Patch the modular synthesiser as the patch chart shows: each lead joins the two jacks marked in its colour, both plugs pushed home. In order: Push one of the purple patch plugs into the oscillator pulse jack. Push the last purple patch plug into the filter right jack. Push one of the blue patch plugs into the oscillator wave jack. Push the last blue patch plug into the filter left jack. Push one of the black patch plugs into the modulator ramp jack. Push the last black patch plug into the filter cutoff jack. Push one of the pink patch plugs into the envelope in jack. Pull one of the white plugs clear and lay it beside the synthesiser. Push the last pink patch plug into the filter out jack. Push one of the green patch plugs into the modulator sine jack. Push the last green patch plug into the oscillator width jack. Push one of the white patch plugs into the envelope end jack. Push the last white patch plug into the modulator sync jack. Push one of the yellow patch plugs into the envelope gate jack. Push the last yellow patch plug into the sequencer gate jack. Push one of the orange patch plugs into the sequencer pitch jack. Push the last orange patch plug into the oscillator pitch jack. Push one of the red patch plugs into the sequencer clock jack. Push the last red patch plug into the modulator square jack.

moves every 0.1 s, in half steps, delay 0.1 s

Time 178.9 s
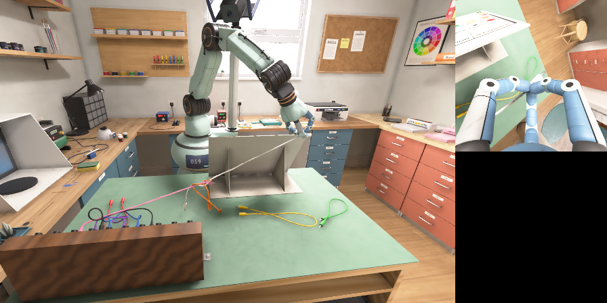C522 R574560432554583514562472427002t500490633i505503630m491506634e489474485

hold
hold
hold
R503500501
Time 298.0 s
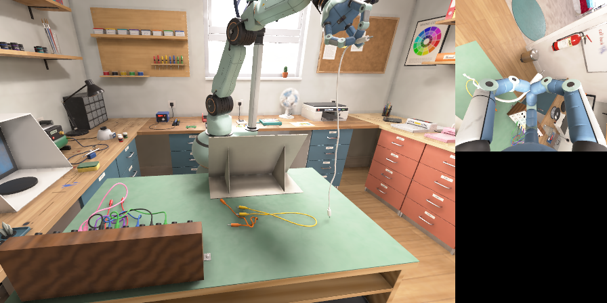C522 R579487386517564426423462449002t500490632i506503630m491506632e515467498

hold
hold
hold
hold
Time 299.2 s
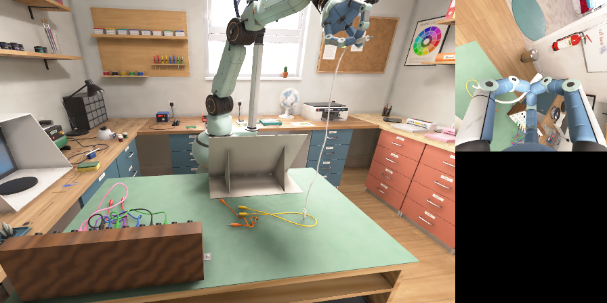C522 R579487386517564426423462449002t500490632i506503630m491506632e515467498

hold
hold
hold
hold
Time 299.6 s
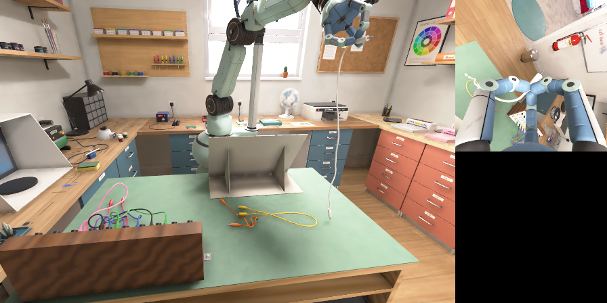C522 R579487386517564426423462449002t500490632i506503630m491506632e515467498

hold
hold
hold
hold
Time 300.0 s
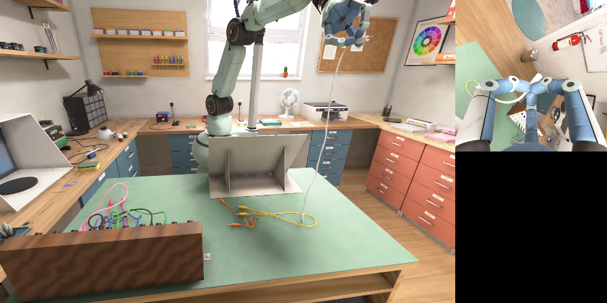C522 R579487386517564426423462449002t500490632i506503630m491506632e515467498

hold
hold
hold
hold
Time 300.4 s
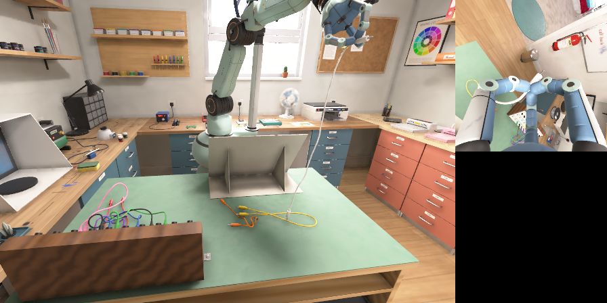C522 R579487386517564426423462449002t500490632i506503630m491506632e515467498

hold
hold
R471492501500504500500
R440482501500506500500
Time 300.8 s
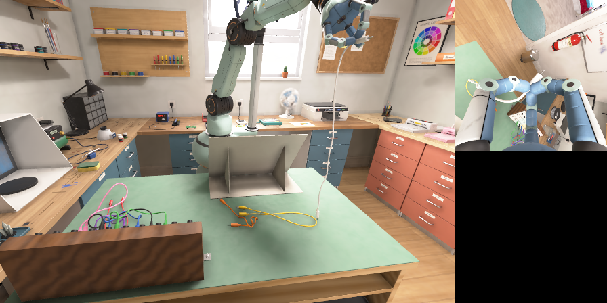C522 R578487386517565426423462449002t500490632i506503630m491506632e515467498

R416474502
R409476502499502503500
R403478501
R403480501501502504500
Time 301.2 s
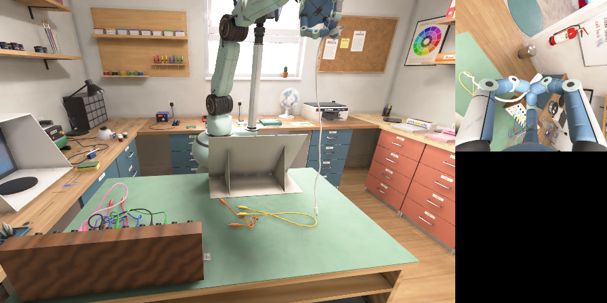C522 R560482386515564425422461451002t500490632i506503630m491506632e506463503

R399480502501504504500
R393482504501506504500
R392484506501506504500
R392488506499506506500t500504498i498499500m505496497
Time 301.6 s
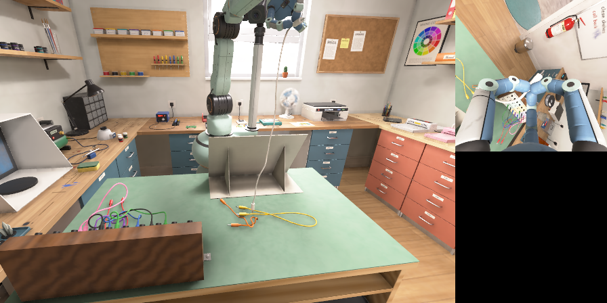C522 R538478387511564424422459453002t500490632i506503630m491506632e498459510

R392490506499508506500i498499499m506496496
R392492509501508504500t500505497
R393496511501508504500t500505497
R393498514499510506500i497498498m506495495
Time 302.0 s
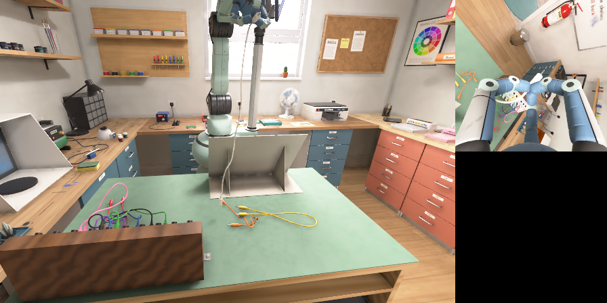C522 R514476388506564424421456457002t500490632i506503630m492506633e493457518

R392500516499510506500
R394500520499510506500t500505497
R393502521502512506500
R394506523502512506500
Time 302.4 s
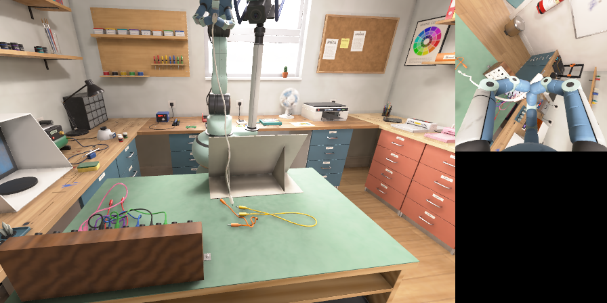C522 R490476392498564423420453463002t500490633i505503630m492506633e490456524

R395512524500512507500
R399516526499514506500
R405524527501514504500
R412536524502514506500
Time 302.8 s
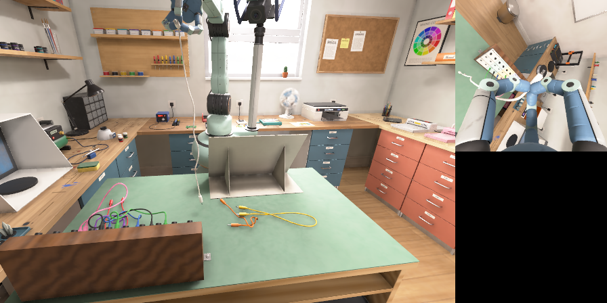C522 R468479397489563424419450470002t500490633i505503630m492506633e491455529

R420546522506512505500
R428554519508510502500
R436562513512508499500
R441570509515502497500i498499499m506495496
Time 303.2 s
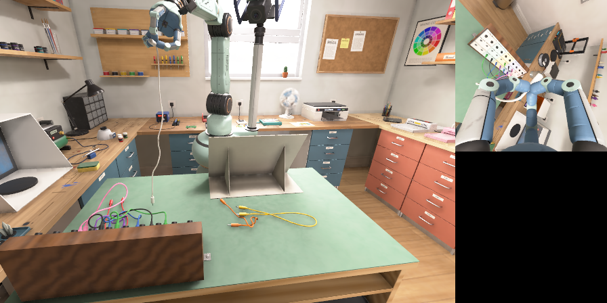C522 R451490402482567427417450474002t500490633i505503630m492506633e491455529

R449582504517498496500t500504498i499499500m505496497
R454590500515496494500
R463598496515494494500
R470602492516492491500i498499499
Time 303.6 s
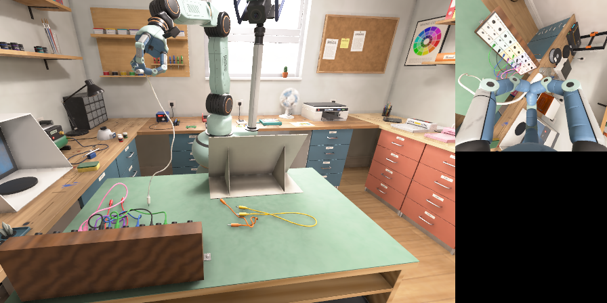C522 R440508403486575435416456467002t500491633i506503630m492506633e488456522

R474604487514492493500
R475604485513494491500
R477600484511494492500
R479592483510494493500
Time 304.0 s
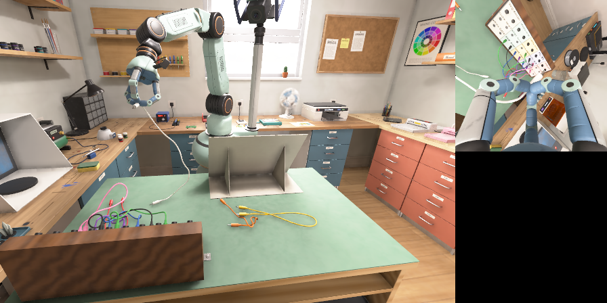C522 R435531400495582443416466458002t500491633i506503630m492506633e481459510

R479592483510494493500
R479588483507494493500
R483576485505498494500
R485560489505500497500
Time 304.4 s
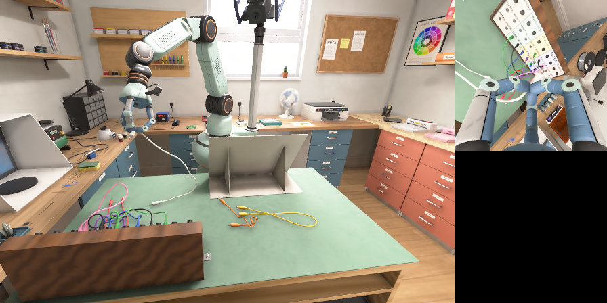C522 R430551396502586449416473452002t500491633i506503630m492506633e472464499

R493534493
hold
hold
hold
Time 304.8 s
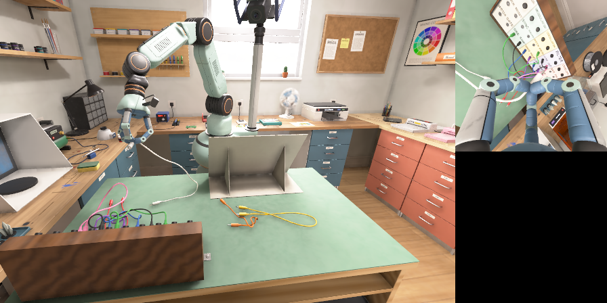C522 R429557395503587450416475452002t500491633i506503630m492506633e469467494

R500500500
B500498500
B500494500
B500488500
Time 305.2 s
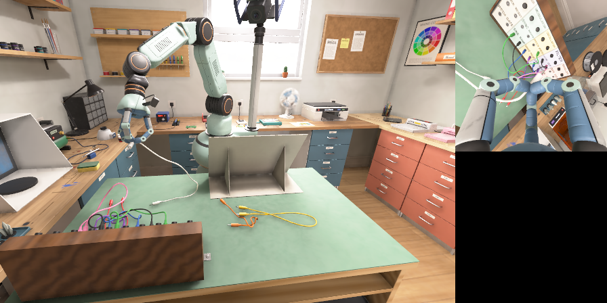C522 R429557395503587450416475452002t500491633i506503630m492506633e469467494

B500481500
B499474500
B499469500
B500468500
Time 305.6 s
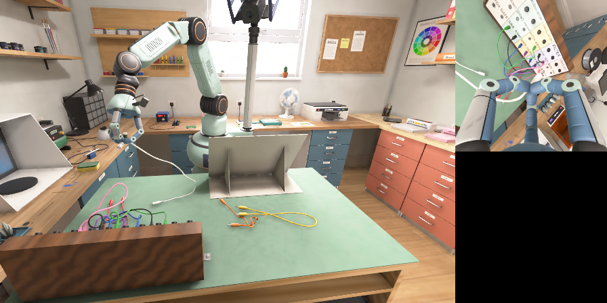C522 R420557394502587450416475452002t500491633i506503630m492506633e461467493

B500468500
B500469499
B499471499
B499476500
